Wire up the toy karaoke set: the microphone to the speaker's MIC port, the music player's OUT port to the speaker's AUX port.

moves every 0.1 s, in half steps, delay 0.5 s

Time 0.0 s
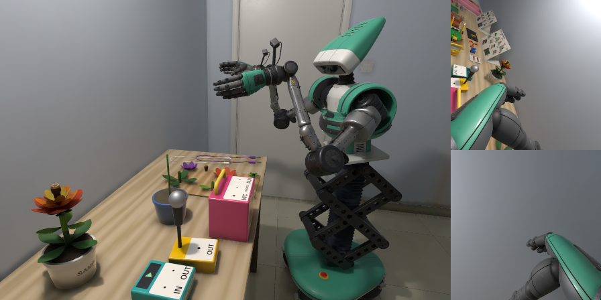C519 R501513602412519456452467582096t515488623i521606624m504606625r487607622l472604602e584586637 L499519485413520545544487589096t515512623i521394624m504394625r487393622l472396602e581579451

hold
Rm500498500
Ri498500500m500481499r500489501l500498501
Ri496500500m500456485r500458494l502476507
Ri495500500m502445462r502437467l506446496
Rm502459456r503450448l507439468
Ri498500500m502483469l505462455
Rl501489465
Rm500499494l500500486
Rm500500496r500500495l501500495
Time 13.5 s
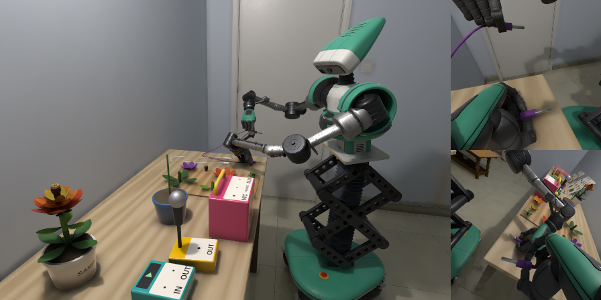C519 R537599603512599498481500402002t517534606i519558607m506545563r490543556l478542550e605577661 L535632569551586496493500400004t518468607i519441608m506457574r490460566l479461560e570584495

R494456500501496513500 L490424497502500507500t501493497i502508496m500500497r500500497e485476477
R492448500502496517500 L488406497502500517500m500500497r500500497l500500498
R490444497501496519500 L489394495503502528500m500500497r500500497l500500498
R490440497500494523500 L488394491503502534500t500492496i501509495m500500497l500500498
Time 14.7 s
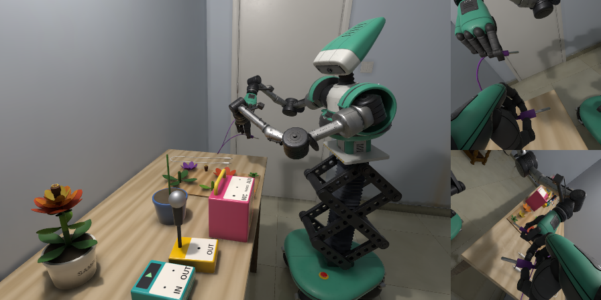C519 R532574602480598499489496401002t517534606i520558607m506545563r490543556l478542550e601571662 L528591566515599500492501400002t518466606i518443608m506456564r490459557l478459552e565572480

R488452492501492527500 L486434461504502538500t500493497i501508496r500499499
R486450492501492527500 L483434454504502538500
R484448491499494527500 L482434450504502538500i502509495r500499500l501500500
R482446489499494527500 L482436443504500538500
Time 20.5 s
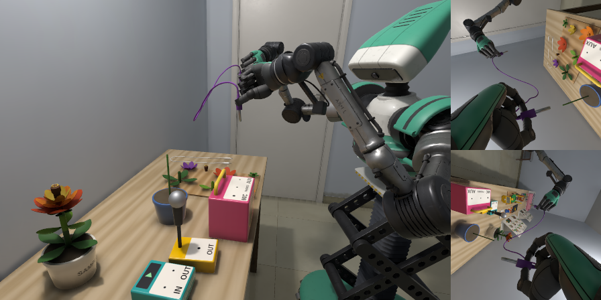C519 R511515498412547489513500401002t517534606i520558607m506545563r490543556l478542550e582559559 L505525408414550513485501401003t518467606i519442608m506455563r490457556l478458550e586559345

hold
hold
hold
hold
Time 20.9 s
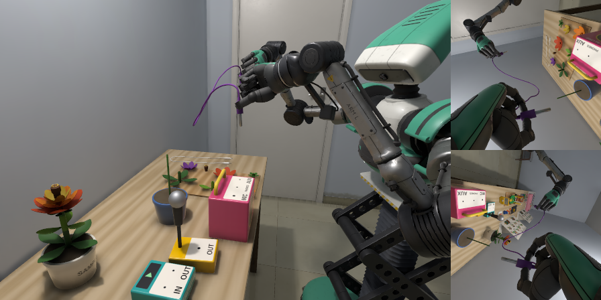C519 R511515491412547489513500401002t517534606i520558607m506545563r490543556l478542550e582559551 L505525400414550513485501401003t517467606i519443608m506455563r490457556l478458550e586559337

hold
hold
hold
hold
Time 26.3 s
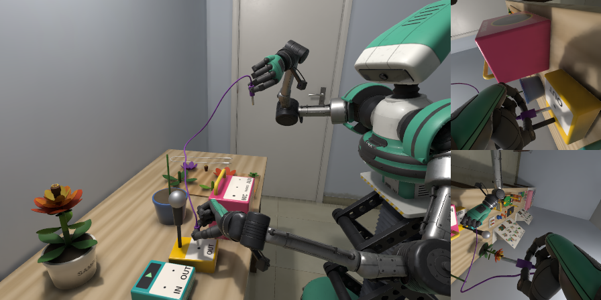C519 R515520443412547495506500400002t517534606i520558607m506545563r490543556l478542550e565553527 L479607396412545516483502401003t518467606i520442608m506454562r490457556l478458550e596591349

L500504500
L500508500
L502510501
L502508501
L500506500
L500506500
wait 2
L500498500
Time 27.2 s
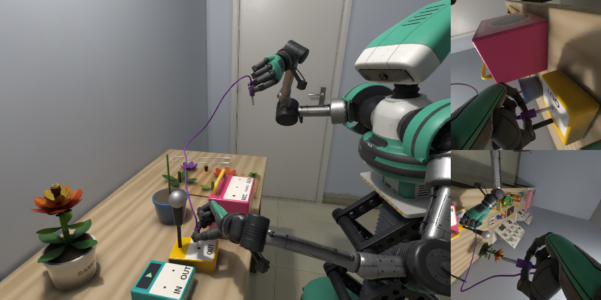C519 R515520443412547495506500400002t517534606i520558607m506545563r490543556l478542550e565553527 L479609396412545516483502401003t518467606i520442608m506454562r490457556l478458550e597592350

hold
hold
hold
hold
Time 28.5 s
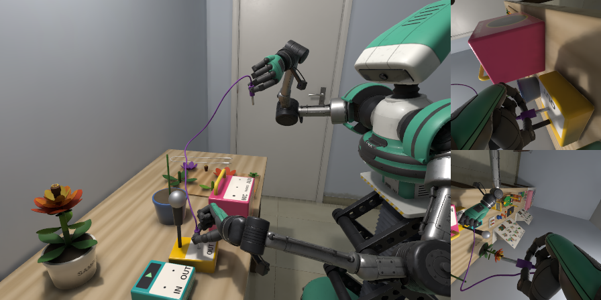C519 R515520443412547495506500400002t517534606i520558607m506545563r490543556l478542550e565553527 L479610396412544516484502401003t518467606i520442608m506454562r490457556l478458550e597592350

L501520496t502488494i501512493
R498500499 L499522496t502487493i502513492
L499522496t502485492i503514491
L501526496t503484492i504516490
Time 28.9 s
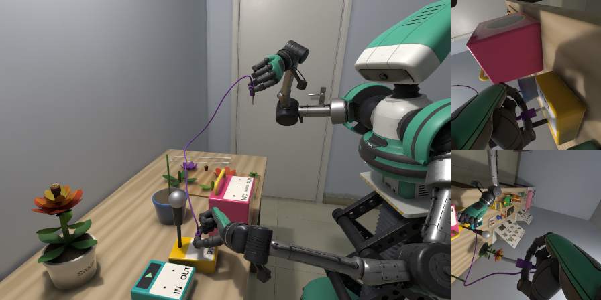C519 R515520443412547495506500400002t517534606i520558607m506545563r490543556l478542550e565553527 L480612394410541517484505401003t519467606i520442608m506454562r490457556l478458550e599594351

L501530496t503484492i504517490
L499534496
L499532496t502484492
hold
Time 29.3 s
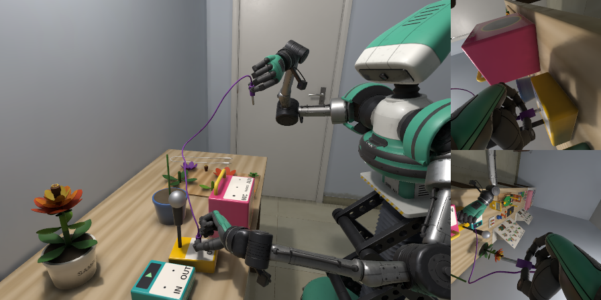C519 R515520443412547494506500400002t517534606i520558607m506545563r490543556l478542550e565553527 L480614394410540517484505401002t518466605i518442608m506455563r490457556l478458550e599595352

L501514496
hold
hold
hold
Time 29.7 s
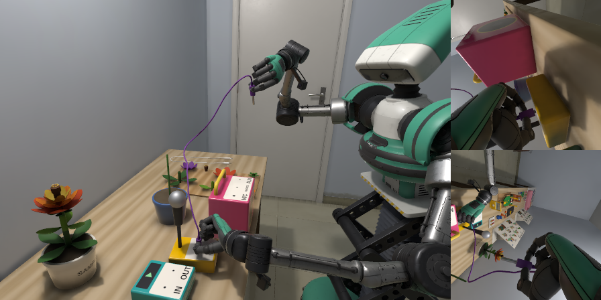C519 R515520443412547495506500400002t517534606i520558607m506545563r490543556l478542550e565553527 L480617394410540517484505401001t518465605i518442608m506455563r490457556l478458550e600596353

hold
L501512498t501491496i502510495
L501508498t500499500i500501500
L500504500t500501500i500499500
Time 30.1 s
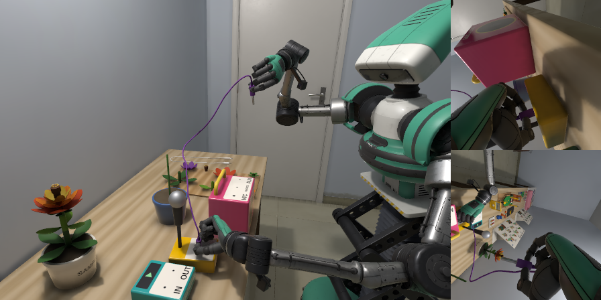C519 R515520443412547494506500400002t517534606i520558607m506545563r490543556l478542550e565553527 L480617394410540517484505401001t517465605i518442608m506455563r490457556l478458550e600596353

L499502502t500502500
Lt500502500i500499499
R501502498 L502498501t501503500i500499499
R499514489 L515496498t500509500i499491499m500501504r500501502l500501501
R496530478 L533490492t500511502i499490500m500501506r500502506l501502505
R494544469 L547478488t500506501i499493500m500500506r500501504l500502504
R493552463 L552462485m500500506r500503504l501502506e545486456
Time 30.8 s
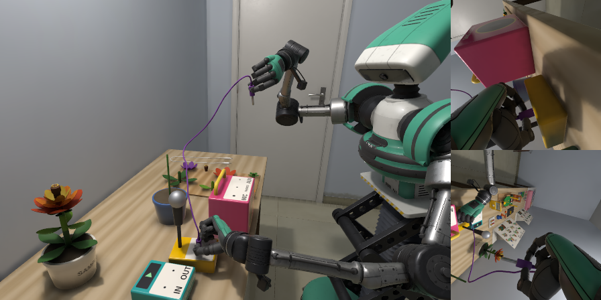C519 R515520443412547494506500400002t517534606i520558607m506545563r490543556l478542550e565553527 L480617394410541517484505401005t517467606i518439608m506455563r490457556l478458550e600596352

R491560462 L553442481m500500505r500502504l500501504e543474449
R490564462 L550424476500502500500m500500504l500500504e537466448
R490566462 L540412476499508496500l500500502e519456453
R489566464 L532406475496514493500r500500502
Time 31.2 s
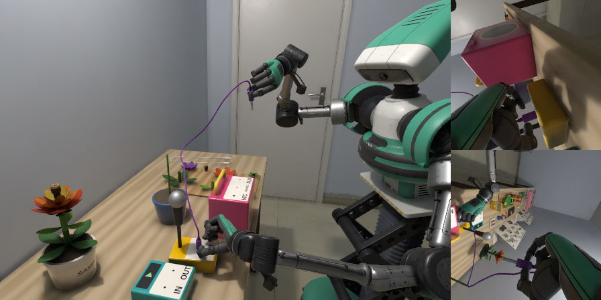C519 R514526439412547495506500400002t517534606i520558607m506545563r490543556l478542550e565556526 L486615393410541517484505401019t517477607i517430608m506456568r490459560l479460554e606596348

R486566467501500498500 L524402473494518490500
R485570471 L519402474493520488500r500499501
R484570475 L516398473493522488500r500499501
R483570479 L514398473493522488500
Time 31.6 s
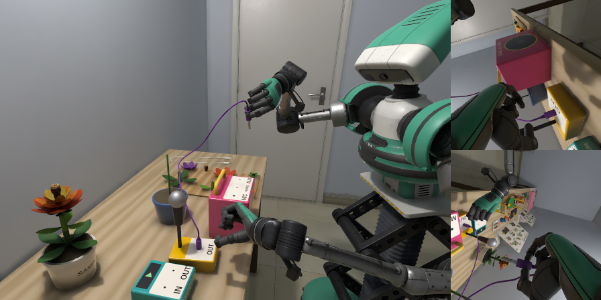C519 R512539430412547495506500400002t517534606i520558607m506545563r490543556l478542550e566563522 L496600388411542518482505402019t517477607i517430608m506456574r490461564l478461559e613589337

R484566483 L514398473493522488500
R485560488 L512400472493520488500
R488552492 L512400470492518490500
R488544497498498499500 L514404473494516490500
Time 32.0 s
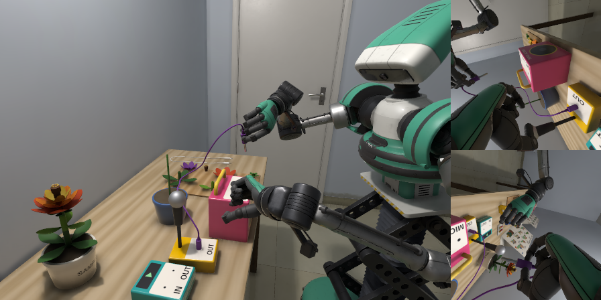C519 R508554424412548495506500400002t517534606i520558607m506545563r490543556l478542550e567570520 L501579383418550528469502405018t517477607i517430608m506456574r490460566l478461559e608578332

R490536499 L514418477496512493500e463452507
R494528500 L511438482497508495500e476460504
R496514501 L508466488
hold
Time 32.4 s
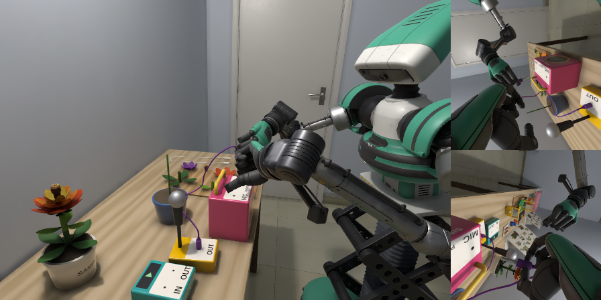C519 R505568421412548495506500400002t517534606i520558607m506545563r490543556l478542550e570576519 L504558377427558537455500411018t517477607i517430608m506456574r490460566l478461559e597568332

R500500500
hold
hold
hold
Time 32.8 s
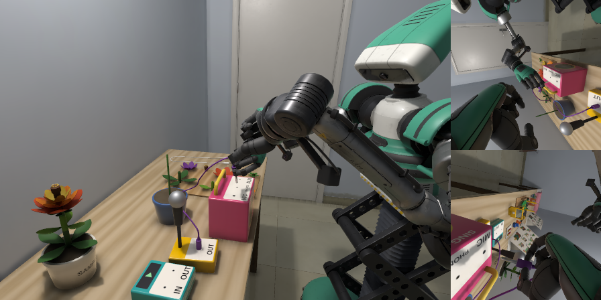C519 R503574421413548494507500400002t517534606i520558607m506545563r490543556l478542550e572578519 L507544373432562540449500414018t517477607i517430608m506456574r490460566l478461559e591560333

hold
R502498501
hold
R500498500
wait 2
R498510499495500505500
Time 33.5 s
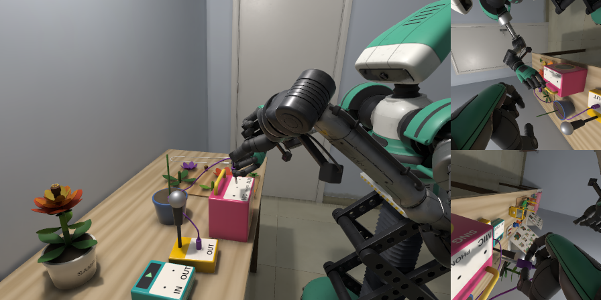C519 R503574421413548494507500400002t517534606i520558607m506545563r490543556l478542550e572578519 L507545373432561540449500414018t517477607i517430608m506456574r490460566l478461559e591560333

R498522501489502510500 L500498500
R498528501487502511500t500507496i501492496
R499526502487500511500t499506497
R502520501i500492496
R502514501t500506497
R501508498499500502500
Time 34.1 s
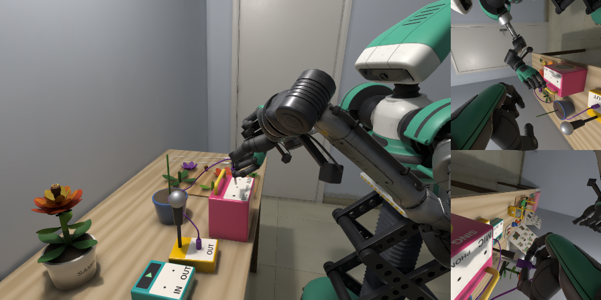C519 R502576421411545493506496400002t517534606i520558607m506545563r490543556l478542550e574581520 L507544373432561540449500414018t517477607i517430608m506456574r490460566l478461559e591560333

hold
hold
hold
R502504501
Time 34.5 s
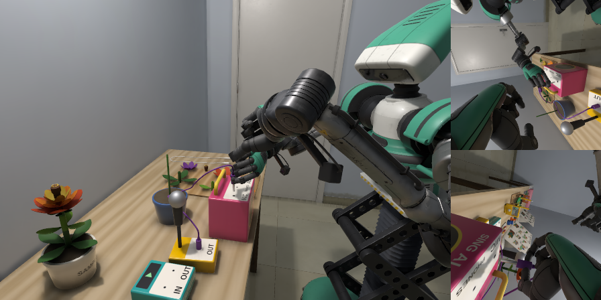C519 R502580421409540490506490401002t516534606i518558607m506545563r490543556l478542550e577586522 L507544373432561540449500414018t517477607i517430608m506456574r490460566l478461559e591560333

R504508501
R502510501
R502508501
R502508501
R500508500
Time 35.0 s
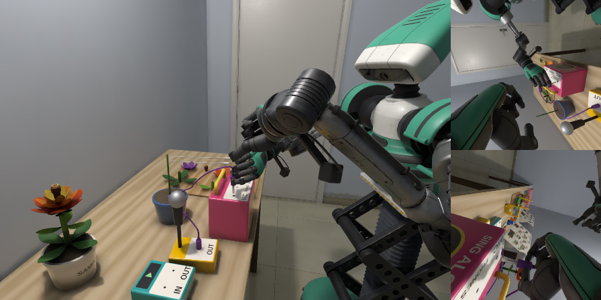C519 R502581420409540490506490401002t516534606i518558607m506545563r490543556l478542550e578587521 L507544373432561540449500414018t517477607i517430608m506456574r490460566l478461559e591560333

hold
hold
hold
R503502503495500503500
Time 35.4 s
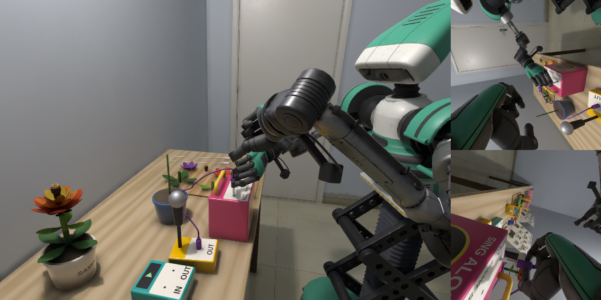C519 R503583421409540490506490401002t516534606i518558607m506545563r490543556l478542550e579588522 L507544373432561540449500414018t517477607i517430608m506456574r490460566l478461559e591560333

R505506503490500506500
R505508505490500508500
R503508505490500506500
R501512502
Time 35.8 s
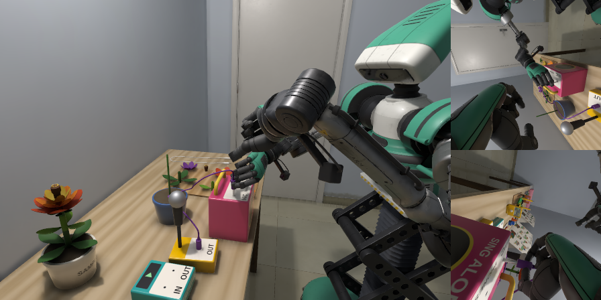C519 R502584421409540490506490401002t516534606i518558607m506545563r490543556l478542550e579588522 L507544373432561540449500414018t517477607i517430608m506456574r490460566l478461559e591560333

R500516500
R499518502t502508496i502490495
R499522502500500500500t502510495i502489494
R498522501t503511494i503487493
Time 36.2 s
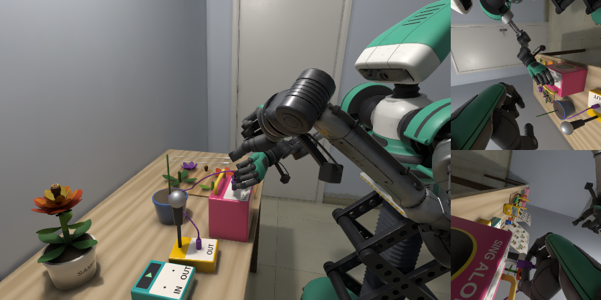C519 R503585421407535488507485401002t516534606i518558607m506545563r490543556l478542550e583592523 L507544373432561540449500414018t517477607i517430608m506456574r490460566l478461559e591560333

R499524502t503513493i503486492
R499528502t503514492i503484490
R500532500t504515492
Rt505514493
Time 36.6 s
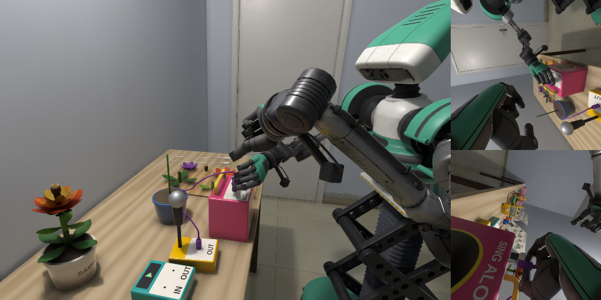C519 R503587422407534487507483402002t516534606i518558607m506545563r490543556l478542550e584593523 L507544373432561540449500414018t517477607i517430608m506456574r490460566l478461559e591560333

hold
hold
hold
R500510500t505511495i501488493
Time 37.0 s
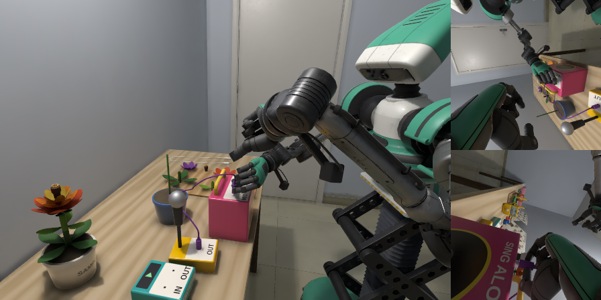C519 R503589422407533487508482402001t513536604i519558607m506545563r490543556l478542550e585594523 L507544373432561540449500414018t517477607i517430608m506456574r490460566l478461559e591560333

R500508500t501504498i500495498
R502504501t500499500i500501500
R502502501t500498500
R500502500t500497501i500501500
